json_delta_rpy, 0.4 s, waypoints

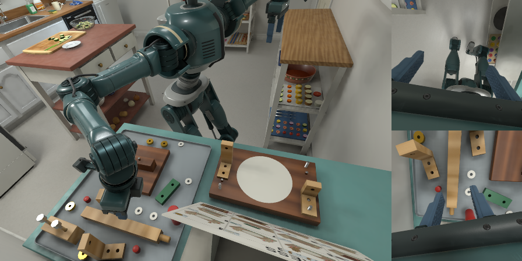R 236 -659 148, -20 -13 -97, -53 85 0, 46. L 313 163 287, 0 0 -100, 0 -100 0, 110. Base. Camera 544 -719 613, -45 55 -70, 83 55 -10

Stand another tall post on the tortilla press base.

{"right": {"position": {"x": -35.1, "y": -107.4, "z": -7.5}, "rotation": {"roll": -2.2, "pitch": 2.9, "yaw": 3.3}, "grip": 0.45}, "base": {"forward": -0.1, "left": 0.1, "turn_left": 0.0}}
